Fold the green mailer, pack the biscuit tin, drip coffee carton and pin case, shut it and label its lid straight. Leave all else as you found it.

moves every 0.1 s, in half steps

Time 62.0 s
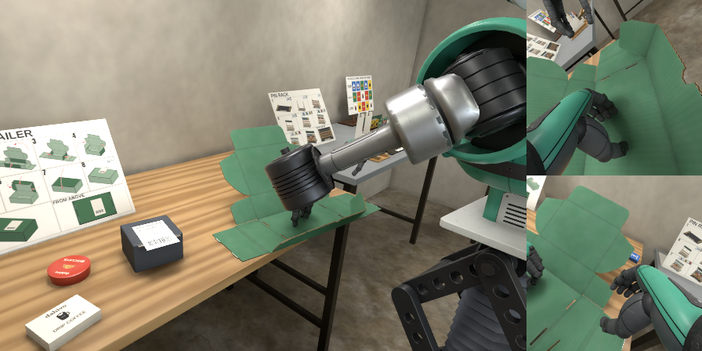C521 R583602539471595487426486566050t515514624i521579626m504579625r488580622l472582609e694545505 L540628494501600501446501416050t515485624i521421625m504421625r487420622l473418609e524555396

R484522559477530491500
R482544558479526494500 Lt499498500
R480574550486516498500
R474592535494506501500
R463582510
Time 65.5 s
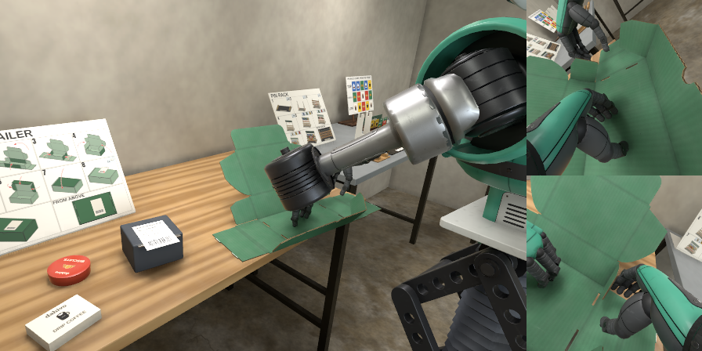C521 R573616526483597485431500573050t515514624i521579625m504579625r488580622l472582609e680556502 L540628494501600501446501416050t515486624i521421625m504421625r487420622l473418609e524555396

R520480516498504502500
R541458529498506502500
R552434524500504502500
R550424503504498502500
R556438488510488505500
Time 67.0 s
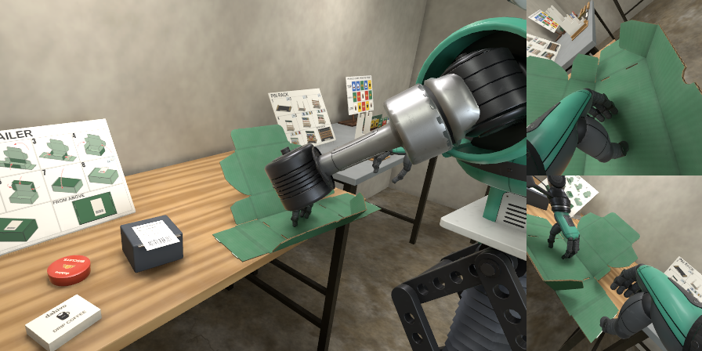C521 R611598519466594510413465534050t515514624i521579625m504579625r488580622l472582609e722523494 L540628494501600501446502416050t515486624i521421625m504421625r487420622l473418609e524555396

R525502495508490503500
R521502492508490503500
R511502495
hold
hold
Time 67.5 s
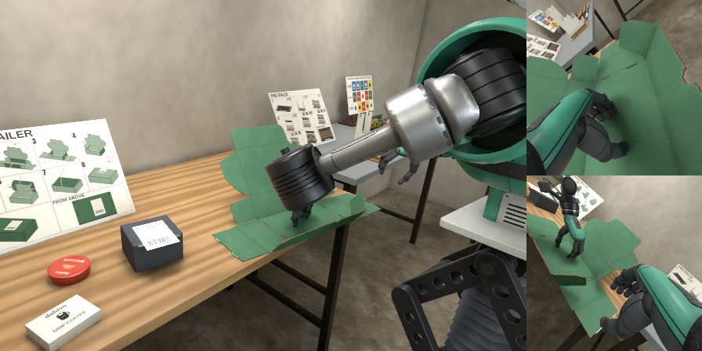C521 R615598517464593512412462528050t515514624i521579625m504579625r488580622l472582609e723518493 L540628494501600501446501416050t515486624i521421625m504421625r487420622l473418609e524555396

hold
Rt502501501i500502500m500501500
Rt524514500i501512500m500509502r500503500
Rt548536489i502534494m500528502r499517501l498506499
Rt552557472i504550482m500551494r497538495l494516496
Rt528568457i504546476m500561478r496553483l490531485
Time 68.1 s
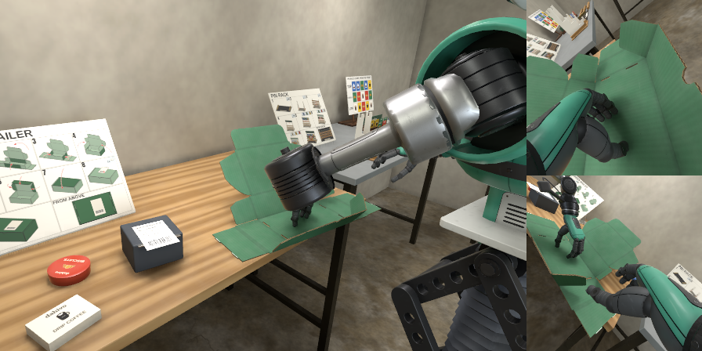C521 R615598517464593512412462528050t561544616i523611621m504607628r486597622l470588608e723518493 L540628494501600501446501416050t515486624i521421625m504421625r487420622l473418609e524555396

Rt495561457i504532477m500545476r497542482l490534478
Rt488536473r498527481l494523482
Rt486516489i501507493m500508491r499513488l497511490
Rt492504499l499504496
Rm500502498
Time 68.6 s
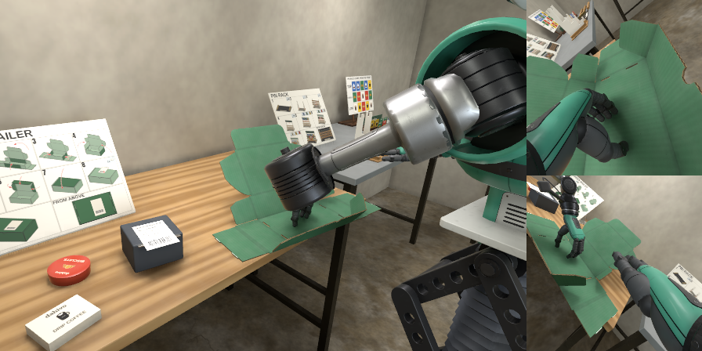C521 R615598517464593512412462528029t557603574i527643597m504653602r483645598l460623586e723518493 L540628494501600501446501416050t515486624i521421625m504421625r487420622l473418609e524555396

hold
hold
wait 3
R496504500498498500500
R493510493498494500500
R489520487498492502500
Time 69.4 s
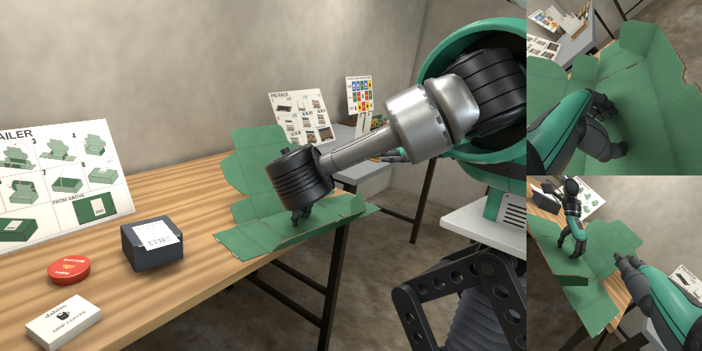C521 R614599516464593510411462526030t555604574i527644597m504653602r483645597l460623585e723519493 L540628494501600501446501416050t515486624i521421625m504421625r487420622l473418609e524555396

R486528480498488502500
R486534476498486504500
R487540474497484506500
R495546473495486508500
R503548476497488510500e510564465
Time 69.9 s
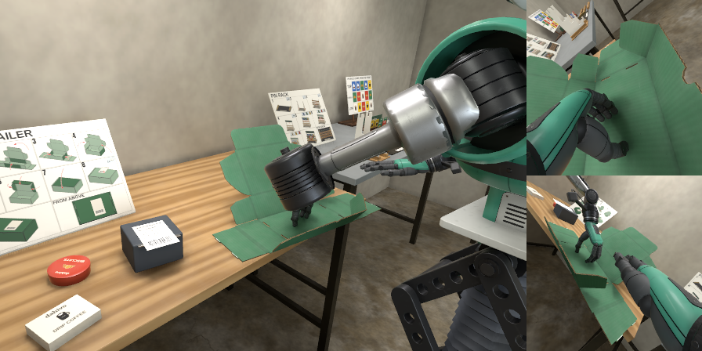C521 R612609509458591503411458516030t555604574i527644597m504653602r483645597l460623585e723531490 L540628494501600501446501416050t515486624i521421625m504421625r487420622l473418609e524555396

R514550479497494510500e513558457
R524550486499498512500e516556447
R539554490501500510500
R553552496503504508500
R565550497504508504500
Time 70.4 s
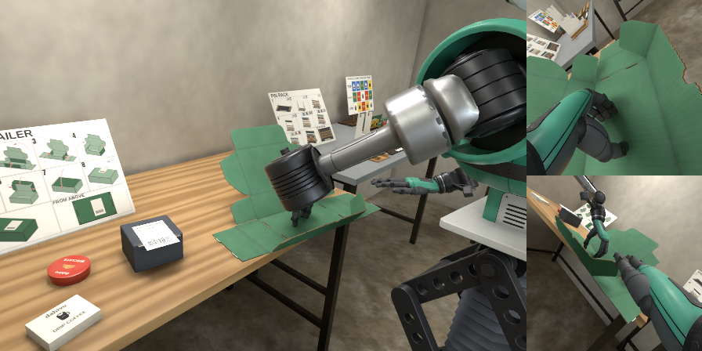C521 R622622506450587503415451516030t555604574i527644597m504653602r483645597l460623585e727544476 L540628494501600501446501416050t515486624i521421625m504421625r487420622l473418609e524556396

R571546498506510503500
R570542500506510501500e519510440
R564536501506510499500e515502451
R552526502504508498500 Lt499498501
R536518500502506498500
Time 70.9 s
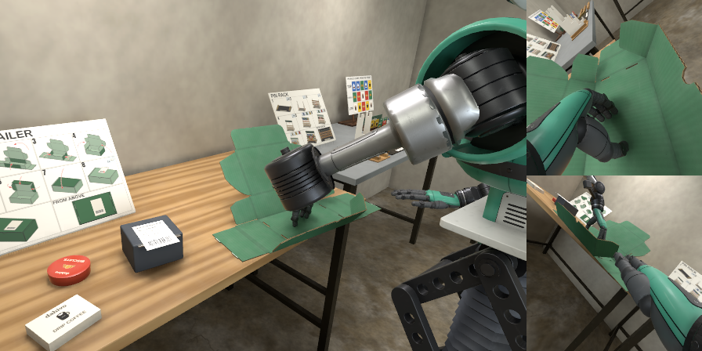C521 R638630505450586511416449520030t555604574i527644597m504653602r483645597l460623585e732547461 L540628494501600501446502416050t515486625i521421625m504421625r487420622l473418609e524555396

R518508502
hold
R498500502 Lt500498500
hold
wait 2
R493536505
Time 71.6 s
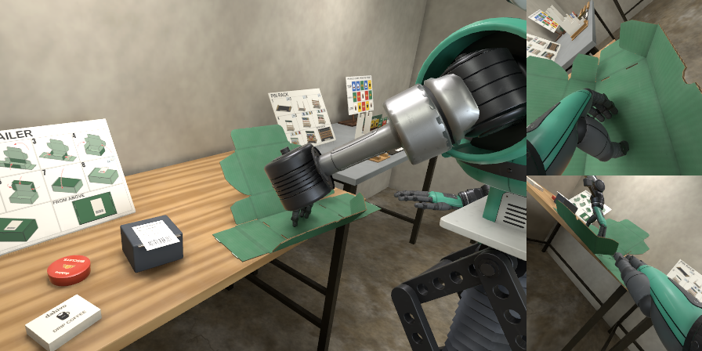C521 R640631505451586512416450521030t555604574i527644597m504653602r483645597l460623585e732547459 L540628494501600501446501416050t515486625i521421625m504421625r487420622l473418609e524555396

R489574511500500502500
R486592515502500504500 Lt500498500
R489592511503500506500
R489592507503500506500
R487586509501500506500
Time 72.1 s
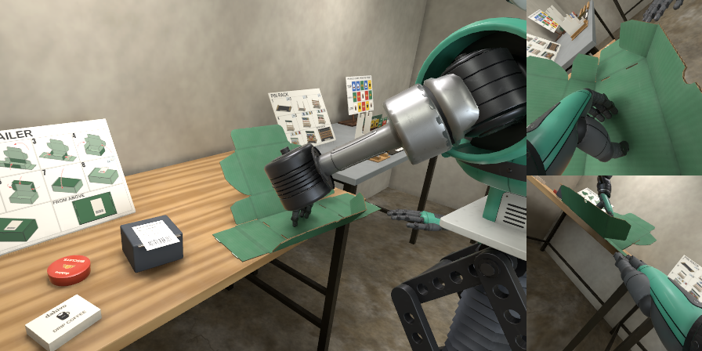C521 R638652507447584513418446520030t555604574i527644597m504653602r483645597l460623585e720564458 L540628494501600501446501416050t515486625i521421625m504421625r487420622l473418609e524555396

R472552521502500504500 Lt500498500
R458518534
R449498543
R451492543
R464476536498500498500
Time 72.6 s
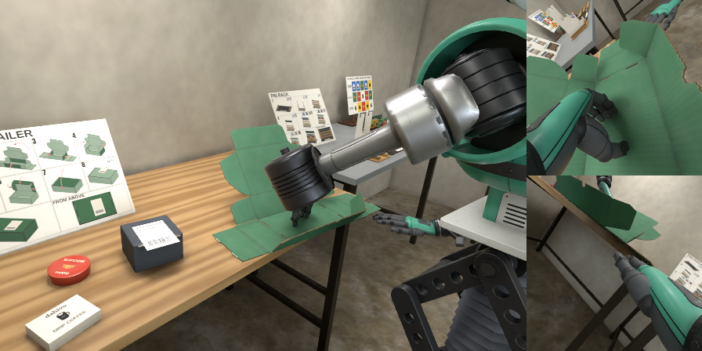C521 R628658515445583514420444519030t555604574i527644597m504653602r483645597l460623585e709572464 L540628494501600501446501416050t516486624i521421625m504421625r487420622l473418609e524555396

R479458526498496496500
R492444517499490494500
R501438512499486492500
R501436508497484490500 Lt499499500
R499434506497482490500
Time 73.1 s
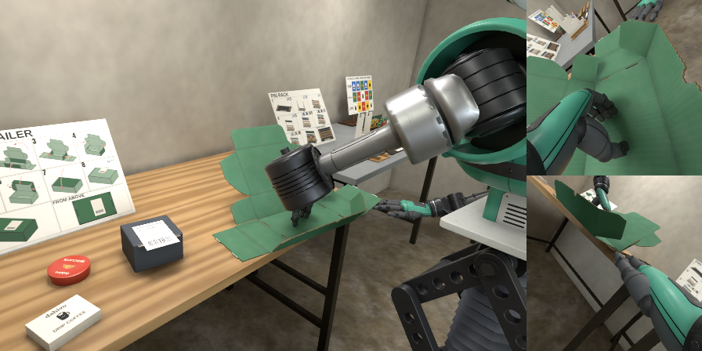C521 R626645519450586508415449513029t555604574i527643597m504653602r483645597l460623585e716561473 L540628494501600501446501416050t515486624i521421625m504421625r487420622l473418609e524555396

R494432503499480490500
R490434501499480488500
R482436496499480488500
R477438493499480488500i501502497
R471440491499480488500
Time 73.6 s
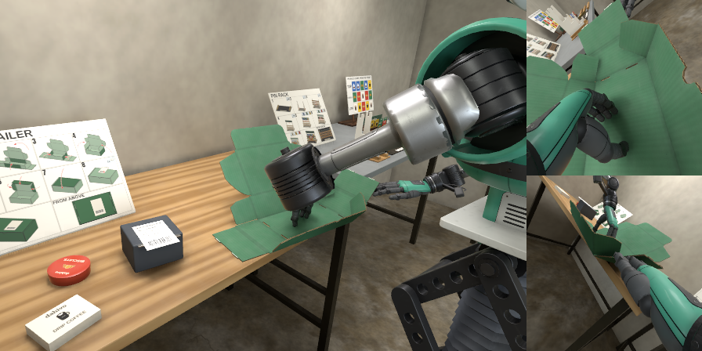C521 R623629519459591500409459497029t555604574i526642599m504653602r483645597l460623585e719544487 L540628494501600501446501416050t515486624i521421625m504421625r487420622l473418609e524555396

R465442488499478488500i501503497
R459448486499478488500i501502498
R456452483501478488500i500502498
R454460481501480488500i500502497
R460472482501484490500i500501498m501501499 Lt499498501
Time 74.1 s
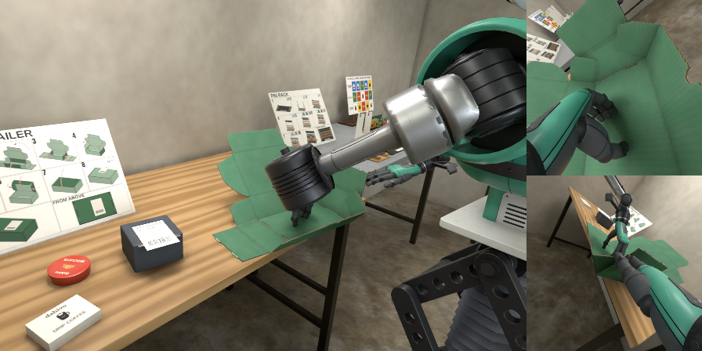C521 R613616515470595494407469480029t555604574i527644596m503652603r483645597l460623585e715537495 L540628494501600501446501416050t515486624i521421625m504421625r487420622l473418609e524555396

R496504498498500500500i500499501
R538536518497518512500m502502498
R559564531498528518500
R557578528498532520500e524548448 Lt499498500
R546588521498532520500
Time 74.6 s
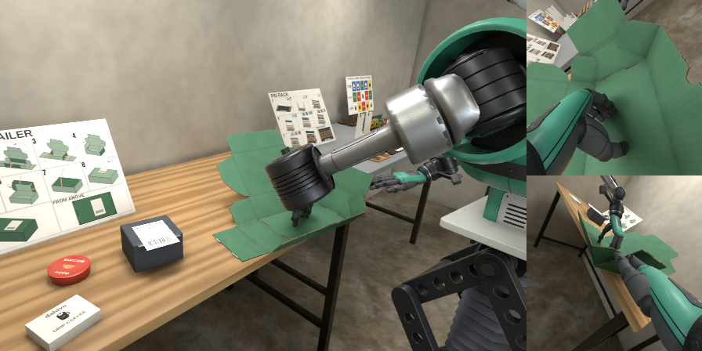C521 R620625518461592497408461493030t555604574i527643597m505654601r483645597l460623585e718542490 L540628494501600501446501416050t515486625i521421625m504421625r487420622l473418609e524555396

R541590514500532518500 Lt500498500
R542564499501530512500
R552530482500528504500m499499501
R562490468500524496500
R569466459499520492500
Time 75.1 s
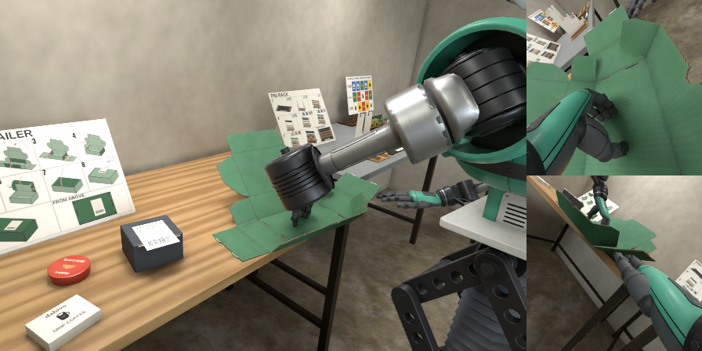C521 R633636515454588507413453515029t555604574i527643597m504653602r483645597l460623585e725550474 L540628494501600501446501416050t515486624i521421625m504421625r487420622l473418609e524555396

R569454457499518490500
R567454457499518490500
R547466471499512492500
R523486488498506496500
hold
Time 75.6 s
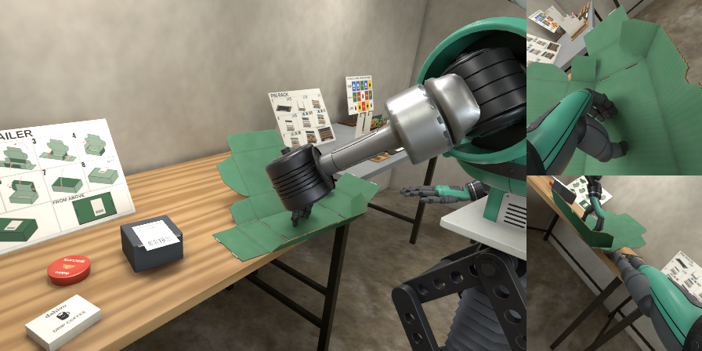C521 R647626507461591512412459526029t555604574i527643597m504653602r483645597l460623585e736536462 L540628494501600501446502416049t515485624i521421625m504421625r487420622l473418609e524555396

hold
R498500502
Rt506497501i499498503
Rt521476515i497488513m500492508r500496504
Rt520446533i496475521m500476517r502486513l502496505
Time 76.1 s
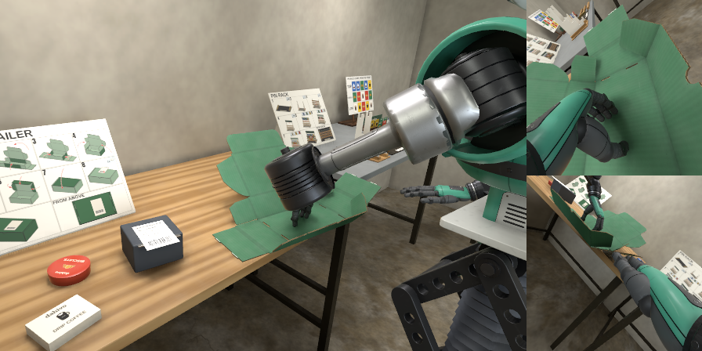C521 R647626507461591512412459526032t562599577i526641600m504652604r483645598l460623585e736536462 L540628494501600501446501416050t515486624i521421625m504421625r487420622l473418609e524555396

Rt493419546i495467523m500468519r503480517l506490511
Rt448408537m500467515r504471518l509488512
Rt442433519i498485507m500478507r503475513l509488511
Rt461462503m500485503r502482507
Rt487484497i500497501l503495504
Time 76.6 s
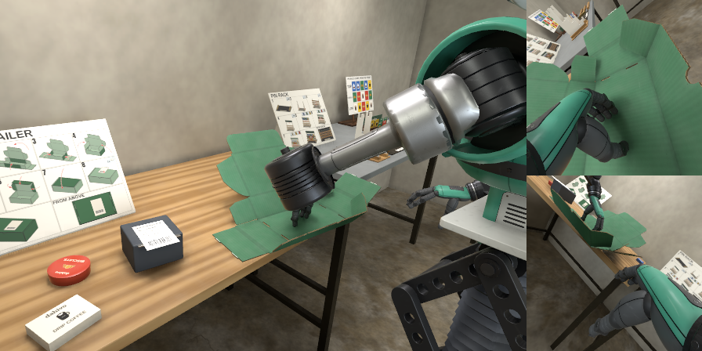C521 R647626507461591512412459526096t522494625i521606624m504610625r487610621l470608600e736536462 L540628494501600501446501416050t515486624i521421625m504421625r487420622l473418609e524555396

Rt493493498l501497502 Lt500499500
R498500502t494501500i500497501m500498500r500498500l501497502 Lt500498500i500501500m500501500r500501500
R481480504498498498500t495508501i500488502m500493500r500493500l501494504 L501488488502492498500t500495500i500502500r500503500l500503500
R459450510499498494500t498511501i500484501m500488500r500488500l501491505 L500446478502480498500t501484498i500508499m500504499e469472456
R451440511499498492500t500513500i500486500m500488500r500488500 L498424480504474498500t502473494i500514498m500508498
